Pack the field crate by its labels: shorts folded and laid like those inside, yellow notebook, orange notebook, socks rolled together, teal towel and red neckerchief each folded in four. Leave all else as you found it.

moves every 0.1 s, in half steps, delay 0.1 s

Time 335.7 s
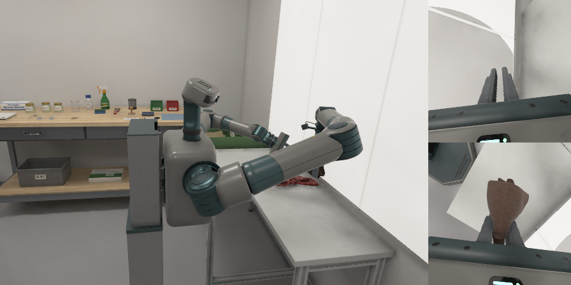C518 R622632544500600500578500562021e603564461 L628634601586536464453583471013e498602669

L511512537475464536500
L506514540472458542500
L496516541468452549500
L485516538467448553500
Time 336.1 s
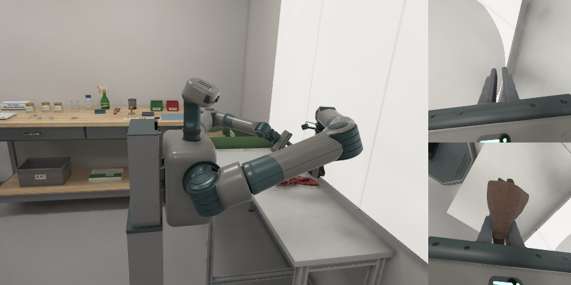C518 R622632544500600500578500562021e603564461 L630636608582552476444563446013e502599668

L471514534466444557500
L455514526466442561500e540458486
L440508519468440563500
L425500511472440562500
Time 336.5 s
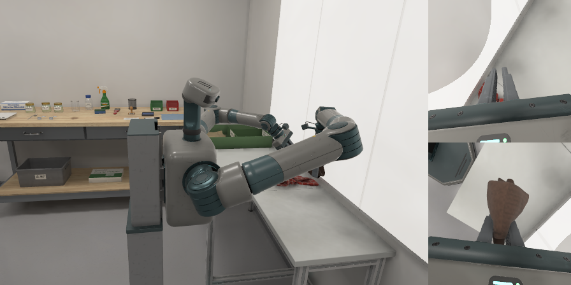C518 R622631544500600500578500562021e603564461 L626639613569571487449536422013e506595667

L411492502477442564500
L403482498480444561500
L398474492484450561500
L395466488488454556500
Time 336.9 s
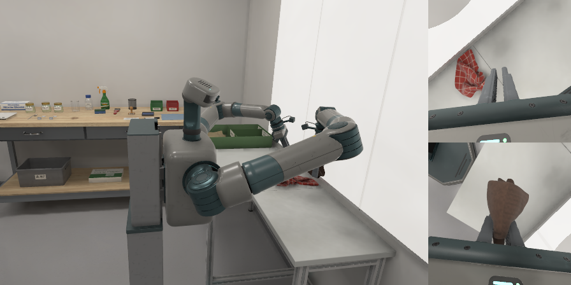C518 R622632544500600500578500562021e603564461 L610637614540592495473506404013e512585664

L399460488493460553500
L403458487497464549500
L416456490500470542500
L428460490501476534500
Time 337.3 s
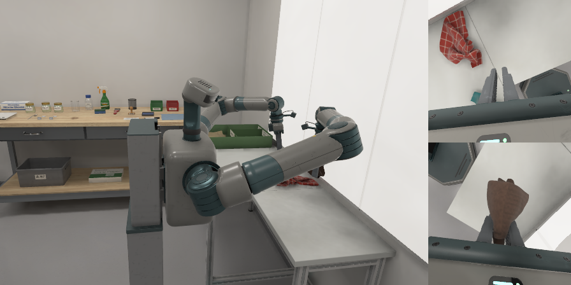C518 R622632544500600500578500562021e603564461 L595632613516599498492499400013e515581662

L442466492502484526500e519486489
L459474496503488520500
L475484497
hold
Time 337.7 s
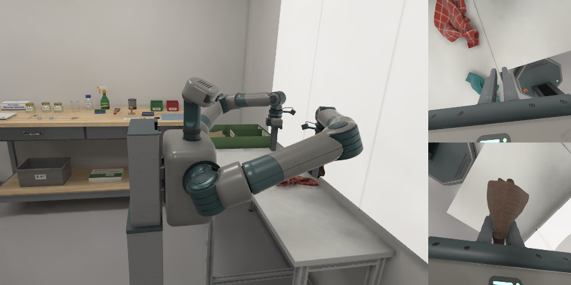C518 R622631544500600500578500562021e603564461 L586627612502600499502499400013e517577660

L494496497
hold
hold
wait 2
B496504500
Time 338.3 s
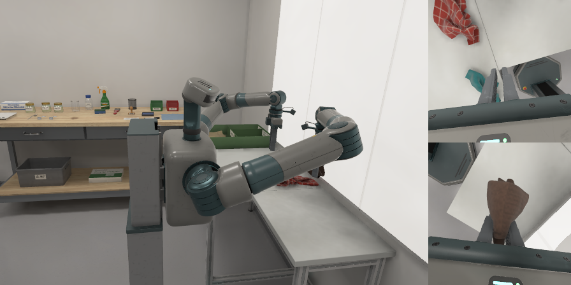C518 R622632544500600500578500562021e603564461 L585626612500600500503500400013e517577660

B489513500
B480524499
B472533499
B466540500
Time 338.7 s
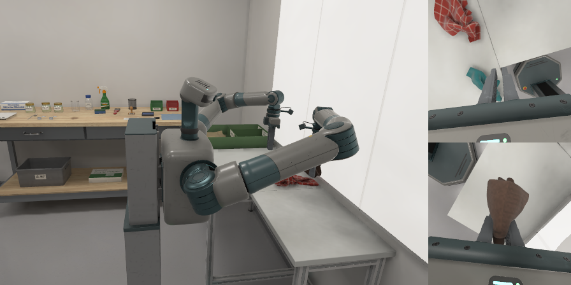C518 R618632547500600500578500562021e597564465 L581626615500600500503500400013e512577664

B461545500
B459548499
B458548499
B460547499
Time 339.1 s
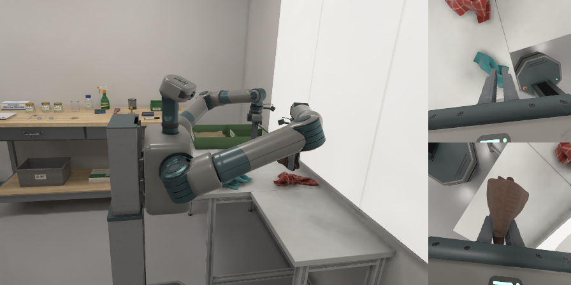C518 R597631563500600500578500562021e578564479 L561626631500600500503500400013e493577679

B463543499
B468537499
B475529500
B483520500
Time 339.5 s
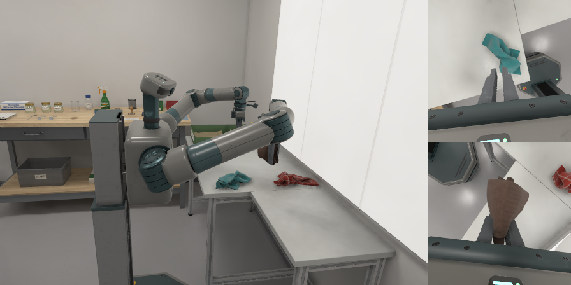C518 R578631577500600500578500562021e558564494 L542626646500600500502500400013e474577693

B492510500
B498505500
B501507500
B501513501
